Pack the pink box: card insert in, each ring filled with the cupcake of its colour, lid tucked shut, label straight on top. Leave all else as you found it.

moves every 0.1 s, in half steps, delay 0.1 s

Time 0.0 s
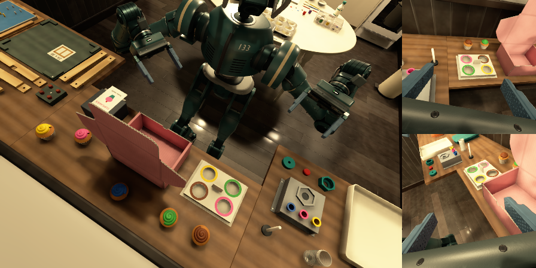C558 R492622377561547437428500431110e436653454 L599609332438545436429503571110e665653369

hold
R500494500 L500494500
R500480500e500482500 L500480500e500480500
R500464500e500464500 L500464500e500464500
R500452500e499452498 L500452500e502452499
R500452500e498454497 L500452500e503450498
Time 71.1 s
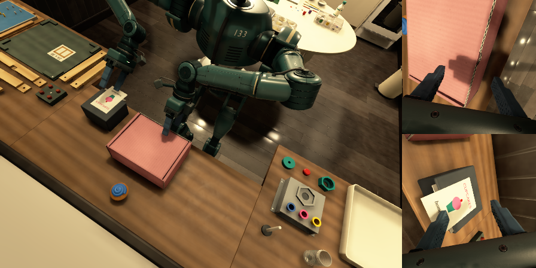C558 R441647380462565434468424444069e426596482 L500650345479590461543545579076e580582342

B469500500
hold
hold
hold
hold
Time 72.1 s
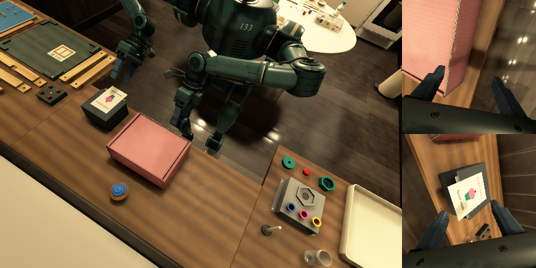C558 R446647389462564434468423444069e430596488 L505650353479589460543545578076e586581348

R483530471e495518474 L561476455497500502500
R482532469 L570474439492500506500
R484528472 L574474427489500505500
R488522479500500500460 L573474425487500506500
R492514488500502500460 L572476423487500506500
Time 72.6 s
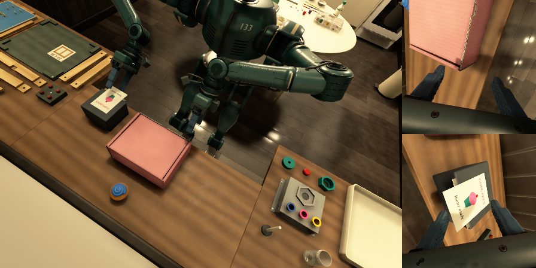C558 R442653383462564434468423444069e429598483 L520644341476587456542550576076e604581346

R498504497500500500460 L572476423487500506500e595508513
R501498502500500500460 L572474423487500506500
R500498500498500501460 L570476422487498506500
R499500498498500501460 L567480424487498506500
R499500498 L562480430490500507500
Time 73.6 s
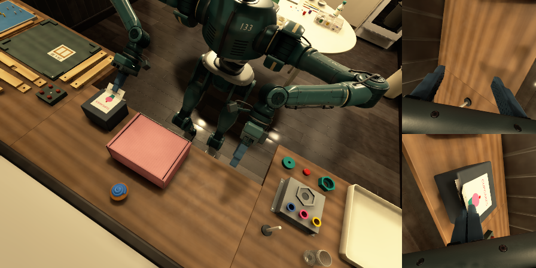C558 R442655383462564434468423444000e428599483 L549634309468574441536567565076e641589353

hold
hold
L500500500
R498490501
R497474499
R496452498
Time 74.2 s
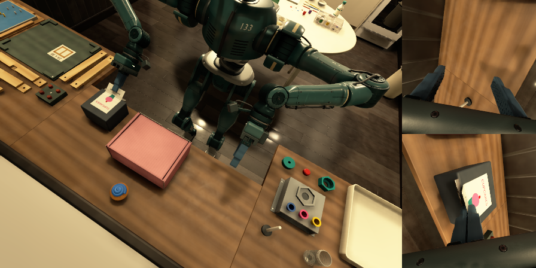C558 R442655383462564434468423444000e429599483 L549634309468575441536567565076e640589353

R498434497
R503418491e507464500
R512404482e510452486
R531414463
R554446437
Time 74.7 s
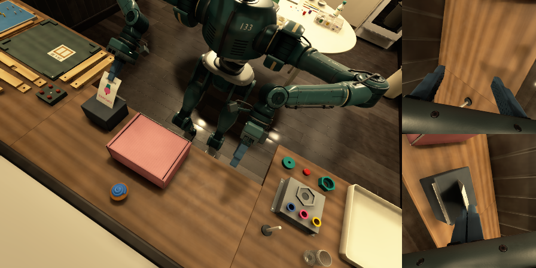C558 R443634380462564434468423444000e430589481 L549634309468574441536567565076e640589353

R568478418
R575494411e530460379
R577498413500498500500e539468382
R578500412e546476388
R577502413e552486394
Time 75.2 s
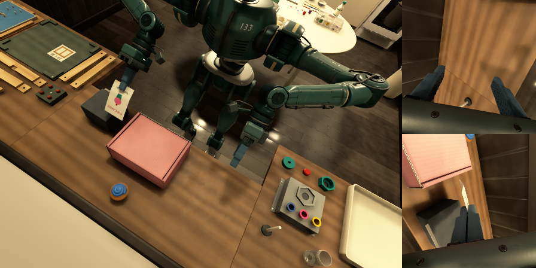C558 R461629358462565434468424444000e438579451 L549634309469574441536567565076e640589353

R577502413e558492399 L500502500
R576500416499498498500e562498408
R573500418e563502417
R560500431
R539500455
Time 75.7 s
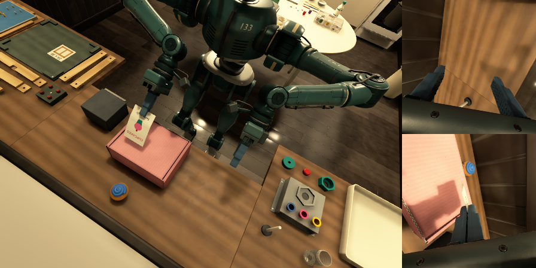C558 R480629336463565433468424443000e454579427 L549634309469575441536567565076e640589353

R522500476
hold
R501500497
hold
hold
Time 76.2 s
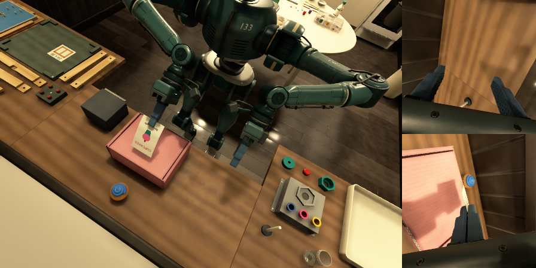C558 R484629331463565433468424444000e457579424 L549634309468575441536567565076e640589353

R500522500
R499546503
R503558508
R506554513
R509550518
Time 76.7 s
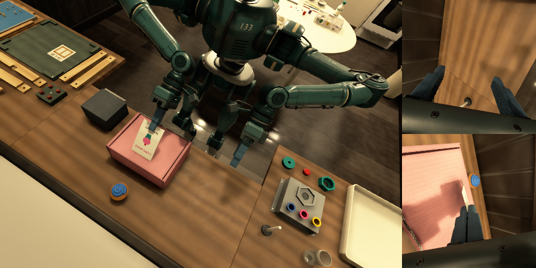C558 R484638332463565433468424444000e456584423 L549634309468575441536567565076e640589353

R512550521
R509546518
R507540514500500500514
R504524507
R502510503e503498498
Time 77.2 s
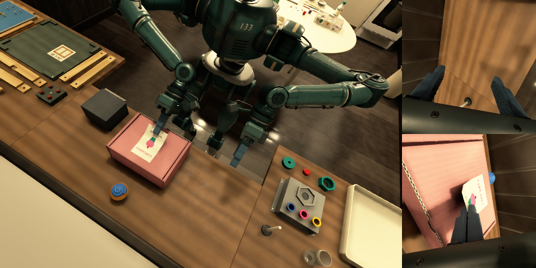C558 R487650336463564433469423444004e455589421 L549634309468575441536567565076e640589353

hold
hold
hold
hold
R508498516
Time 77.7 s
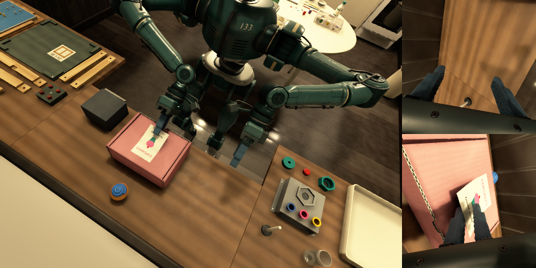C558 R487650336463564433469424444014e456588421 L549634309468575441536567565076e640589353

R518496534
R523496545
R519494540
R505490511
R489484481
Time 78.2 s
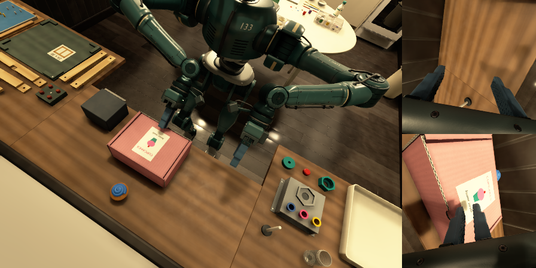C558 R491649344463564433469423444014e455587423 L549634309468575441536567565076e640589353

R478492460
R476504453
R479512458
R483510468
R491516482
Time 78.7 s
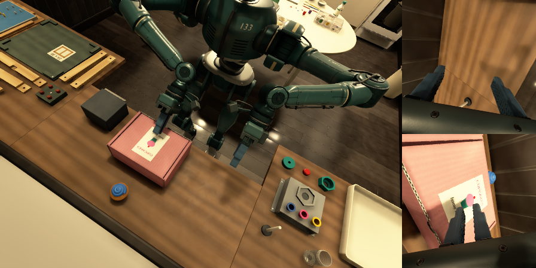C558 R486649335463565433468424444014e455588421 L549634309468575441536567565076e640589353

R496524493
R500518500
hold
R500496500e503492501
R498486497e504486502
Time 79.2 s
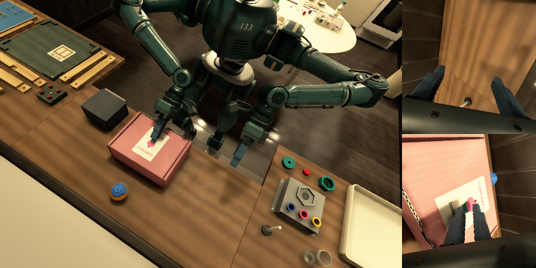C558 R485652333463564433469423444013e456590420 L549634309468574441536567565076e640589353

R486484471e504492499
R473492448
R478510460
R492518484
R502512499
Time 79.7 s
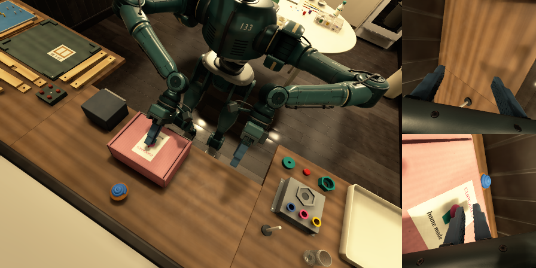C558 R481651326463565433468424444014e457591418 L549634309468575441536567565076e640589353

hold
R500496500
R497486495
R486484471
R474492450
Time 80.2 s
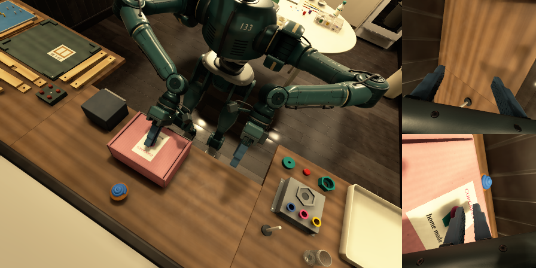C558 R480650325463564433469424444014e458591418 L549634309468575441536567565076e640589353

R479510458
R491518482
R500514500
hold
hold
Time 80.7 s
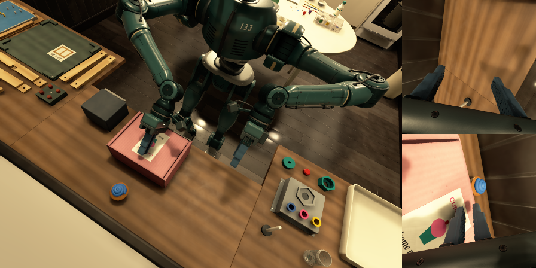C558 R477651318463564433469423444013e460594416 L549634309468574441536567565076e640589353

R498482504
R494460509502500499507
R473444528502500499500
R452450551503500498511e453460553
R436466567505500497500e442466568
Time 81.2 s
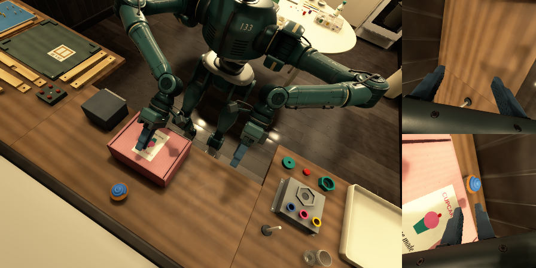C558 R475645320463565433468424443020e457590419 L549634309468575441536567565076e640589353

R432482574506500498508e439478574
R428490577506500498500e439488582
R427490578506500498507e444490585
R428490577507500496500e449494589
R428490577507500496508e456498589
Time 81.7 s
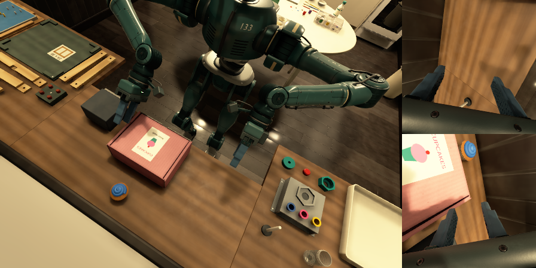C558 R457639340465568436467427440043e442584440 L549634309468575441536567565076e641589353

R427488578506500498500e460502592 Le499494503
R428488577506500498506e468506589
R432490572505500497500e474508584
R440492564505500497500
R456494546
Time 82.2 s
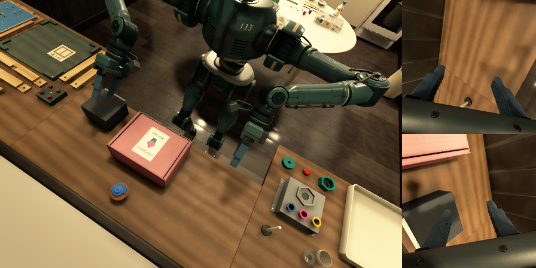C558 R438636362468573440465432436057e432586468 L549634309468574441536567565076e640588353

R473496528504500499500
R489498512
R495498503500502500503
hold
R500500500500500500500
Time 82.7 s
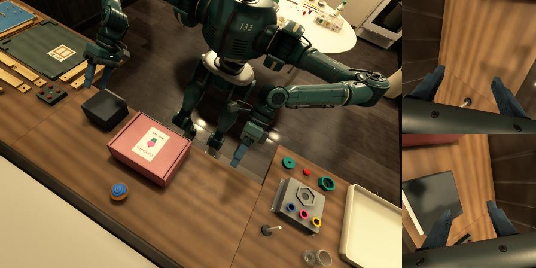C558 R433635367468574441464433435060e431587472 L549634309468575441536567565076e640588353

hold
hold
hold
hold
hold
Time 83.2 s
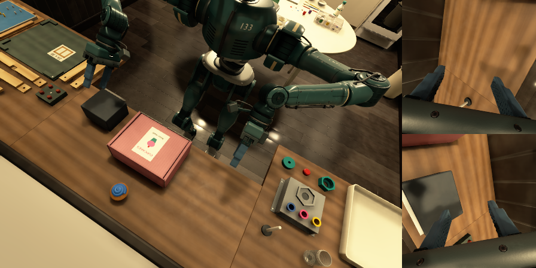C558 R433635367468574441464433435060e431587472 L549634309468575441536567565076e640588353

hold
hold
hold
hold
hold
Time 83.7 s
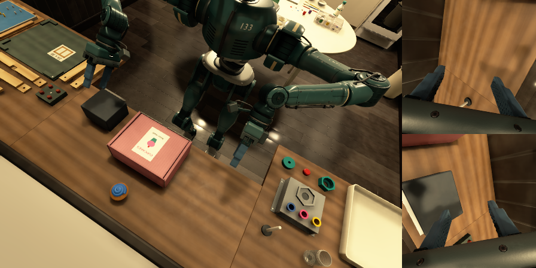C558 R433635367468574441464433435060e431587472 L549634309468575441536567565076e640588353

done
